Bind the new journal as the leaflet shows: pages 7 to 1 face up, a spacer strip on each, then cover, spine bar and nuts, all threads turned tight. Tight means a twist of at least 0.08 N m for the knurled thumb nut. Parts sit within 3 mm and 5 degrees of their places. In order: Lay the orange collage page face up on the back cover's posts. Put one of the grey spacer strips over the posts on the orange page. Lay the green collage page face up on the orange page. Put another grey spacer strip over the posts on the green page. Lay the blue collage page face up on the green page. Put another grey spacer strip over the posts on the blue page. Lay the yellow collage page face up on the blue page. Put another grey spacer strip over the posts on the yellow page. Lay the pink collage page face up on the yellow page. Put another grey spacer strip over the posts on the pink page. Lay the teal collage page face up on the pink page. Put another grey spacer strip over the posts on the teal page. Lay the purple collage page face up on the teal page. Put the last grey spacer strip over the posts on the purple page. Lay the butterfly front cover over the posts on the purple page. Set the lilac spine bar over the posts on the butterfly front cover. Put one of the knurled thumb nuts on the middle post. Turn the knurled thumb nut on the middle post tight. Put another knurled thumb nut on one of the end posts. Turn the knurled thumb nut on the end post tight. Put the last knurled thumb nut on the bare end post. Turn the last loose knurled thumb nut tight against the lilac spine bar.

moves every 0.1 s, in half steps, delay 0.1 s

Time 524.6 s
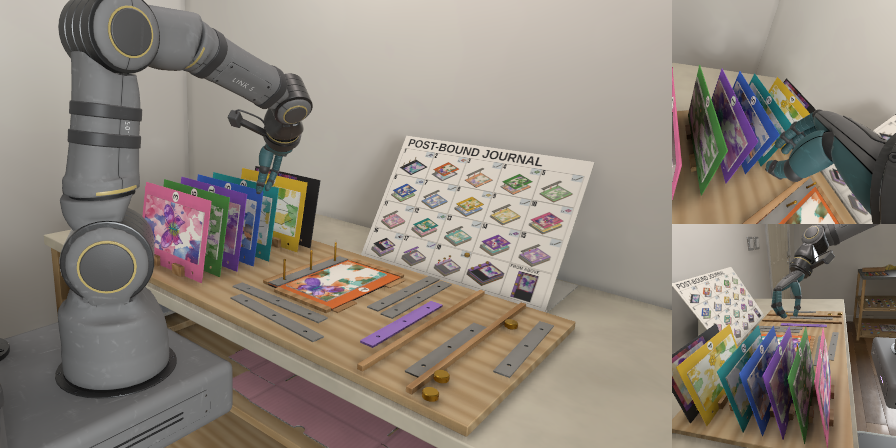C516 R466556510469595509516496599019t513523605i517554605m503555606e435494421

R386482530495570522500t499500500i500501500
R382496538497566521500t500499501
R380514546496560519500t500500501
R404522540498546516500
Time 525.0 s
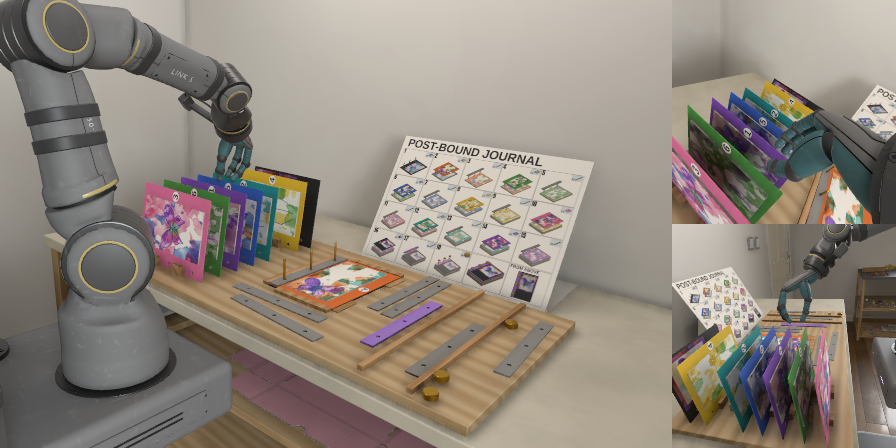C516 R447554516463591520551502586017t513524604i517554605m503555606e418496416

R442518525
hold
hold
hold
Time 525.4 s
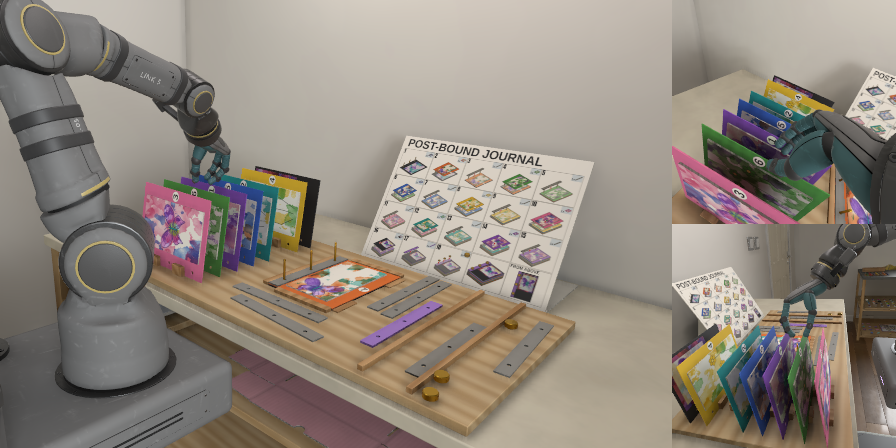C516 R438557520462589525564506577017t513524605i517554605m503555606e410498416

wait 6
R504500500
hold
hold
R503498501
hold
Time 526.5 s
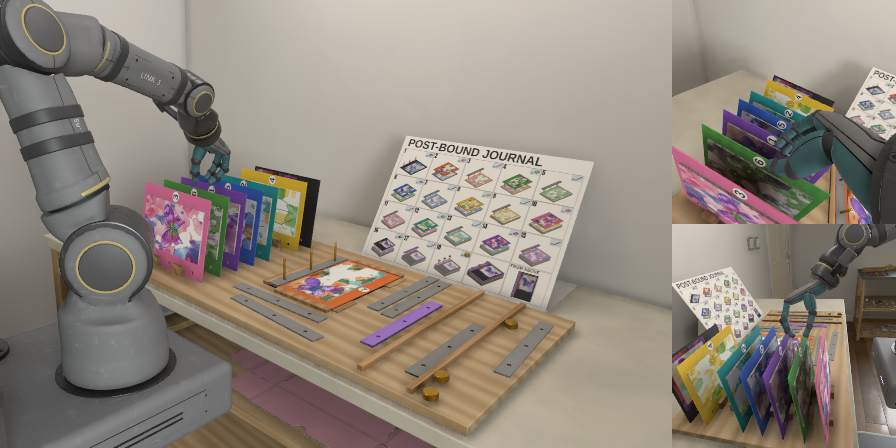C516 R438557520462589525564506577017t513524605i517554605m503555606e410498416

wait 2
R501522497
R500542493500498500500
R500550493
R500544493
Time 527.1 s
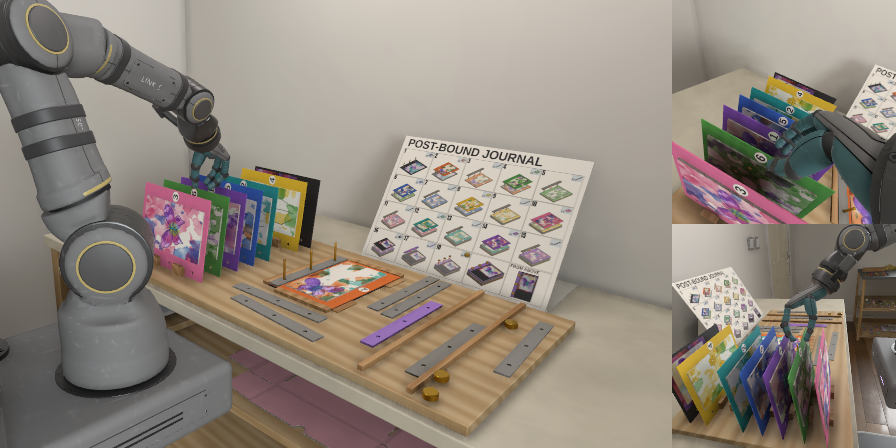C516 R437560520462589525564506577017t513524605i517554605m503555606e411498416

R500528496
hold
hold
hold
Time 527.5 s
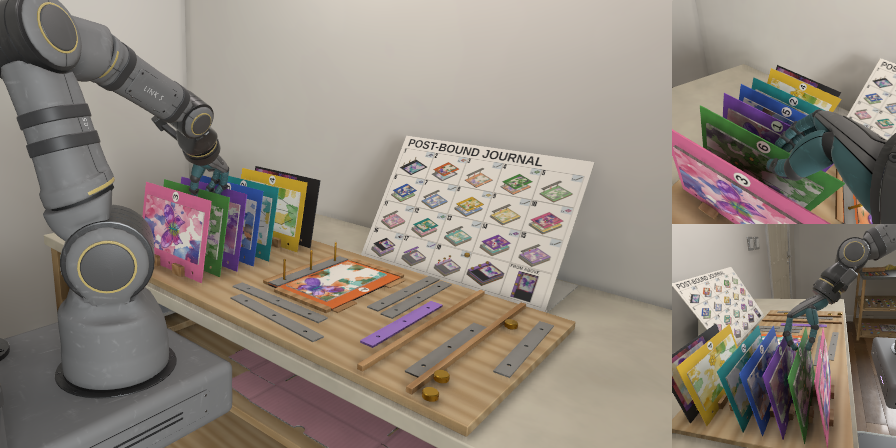C516 R437565519462589525563506577017t513524605i517554605m503555606e413497417

hold
Rt500504500i500498500m500496500
R503500501t500506500i500496500m500494500
Rt500506500i500496500m500494500
Rt500506500i500495500m500494500
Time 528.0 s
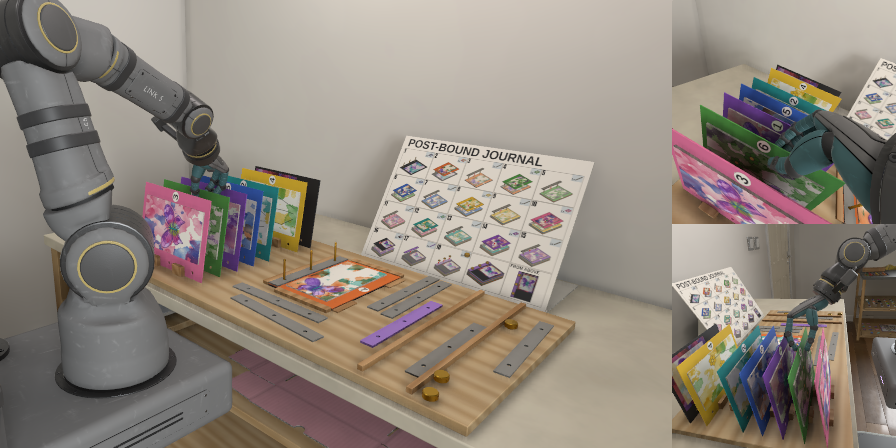C516 R437565519462589525563506577010t513528605i517552605m503550606e413497417

Rt500505500i500495500m500494500
Rt500506500i500495500m500494500
Ri500495500m500496499
Rt500501499i500495500m500499499
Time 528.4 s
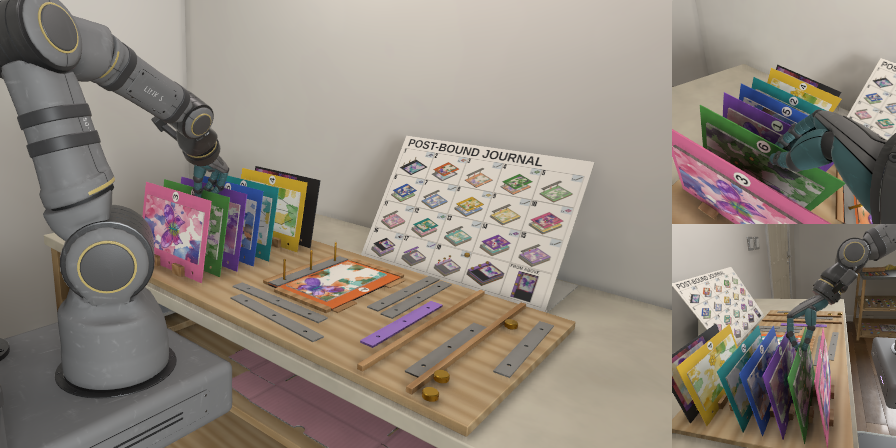C516 R437565519462589525563506577000t513533605i517546605m503545606e413497417

Rt501515494i500492497m500494497
Rt503527486i499485491m501490494
Rt505535478i498479487m501486492
Rt505534480i498480488
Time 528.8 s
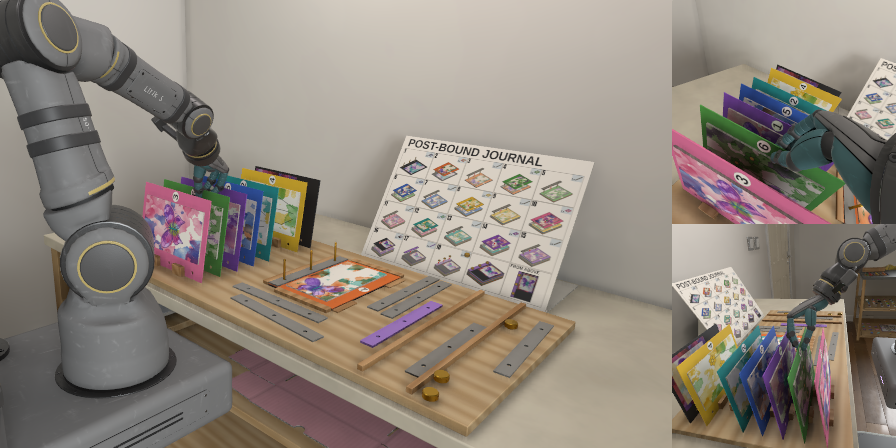C516 R437565519462589525563506577000t513536604i518544605m504544605e413497417

hold
Rt506532480
hold
hold
hold
Rt505532480
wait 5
R504474502
R509448503
R530418495e476508492
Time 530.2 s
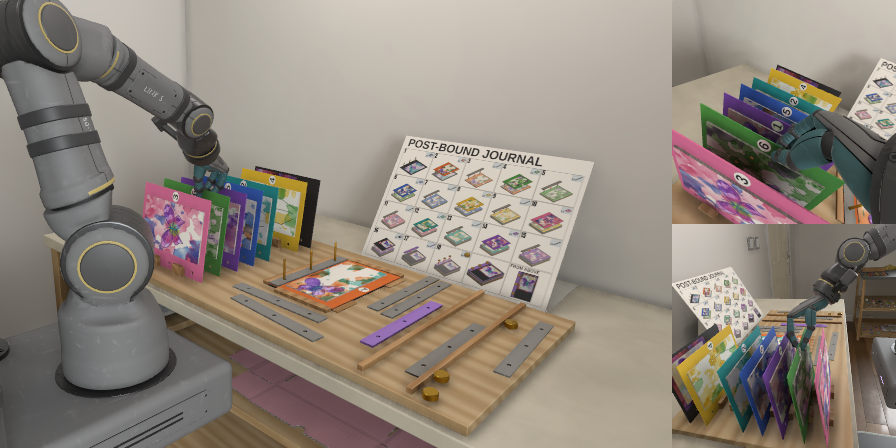C516 R437565519462589525563506577000t514536604i518544605m504544606e413497417

R554400480e480508491
R578394459e488506489
R596402443e498502489
R607424426e506498491
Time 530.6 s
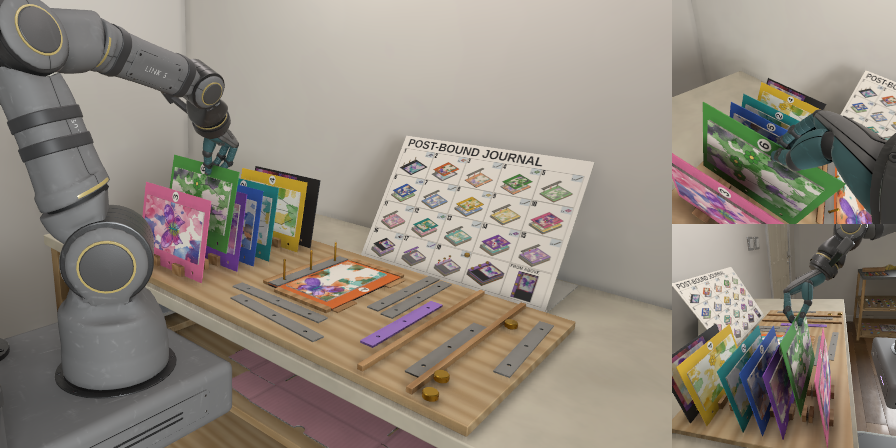C516 R444550517462589525563506577000t514537604i518545605m504544606e410498415

R615446417e513496494
R621468408e519494497
R623482402e527492502
R624492401499500503500e535490506
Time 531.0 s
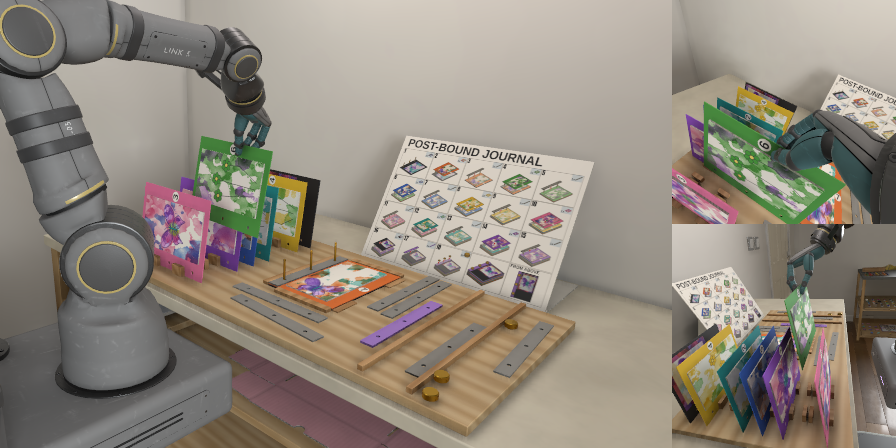C516 R461540504462589525563506577000t514537604i518545605m504544606e411498414

R623498402499504506500
R615506417496514517500
R605512435497528528500
R587518458494538539500
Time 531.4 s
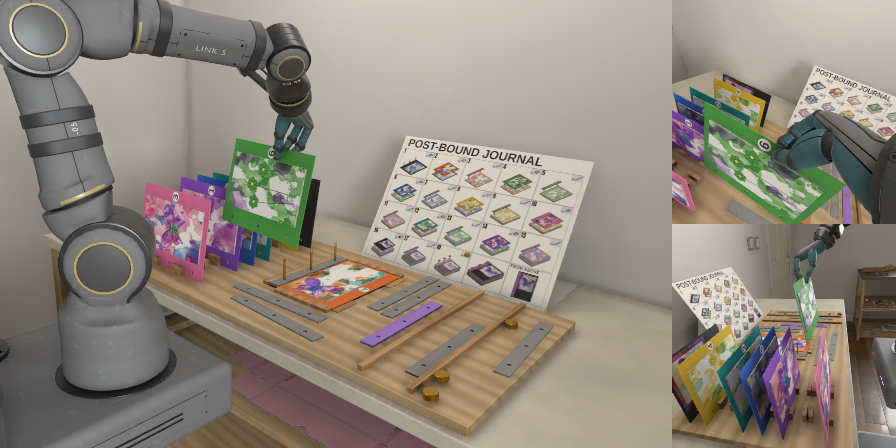C516 R478539491460588525564507577000t514537604i518545605m504543605e418496415

R571522473495544544500
R560522483494544547500
R555524486494546547500
R555524489494546547500
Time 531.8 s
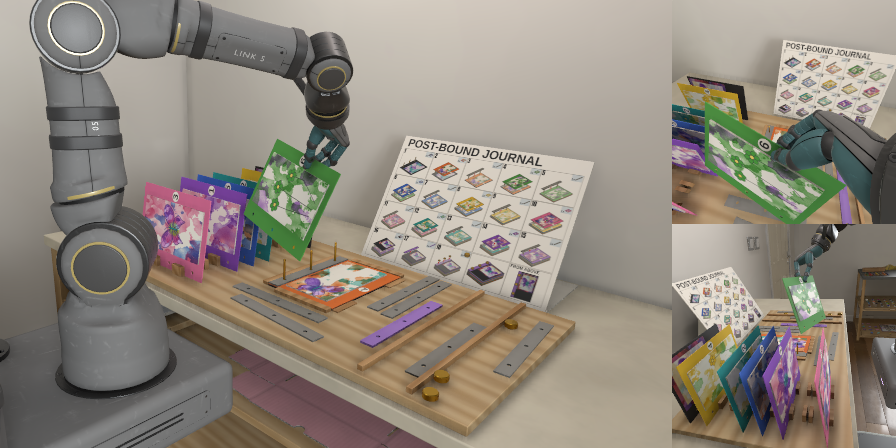C516 R491541484448579532575523562000t514537604i518545605m504543605e428495417

R553524490494546547500
R553524490496546545500
R552524488497546547500
R552524488496546545500
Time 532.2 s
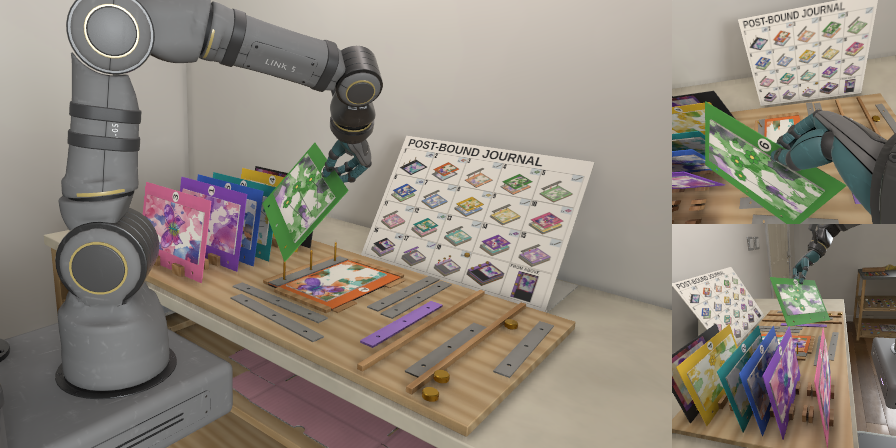C516 R500545482438564546579548539000t514537604i518545605m504543605e437495418

R551522486494546547500
R549522488494546547500
R549522488495546548500
R550526489497546547500
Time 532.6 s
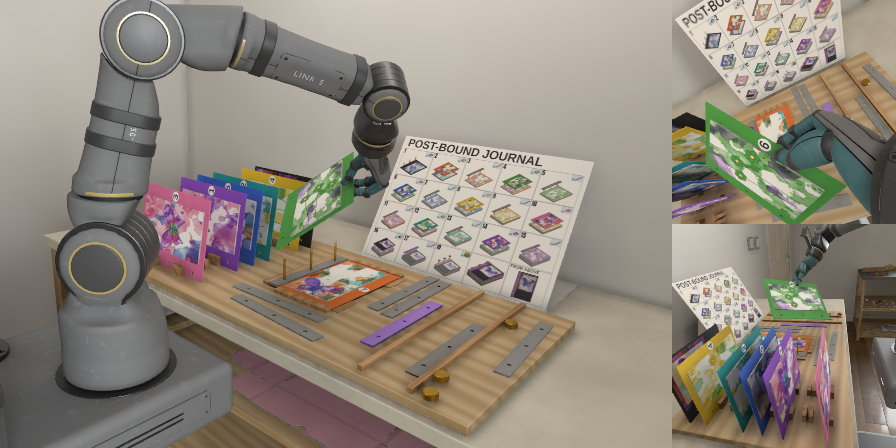C516 R508548481437549561571568518000t514537604i518545605m504543605e446496419

R548532490496546545500
R547544491494546547500
R544560491494546547500
R541590493496544545500
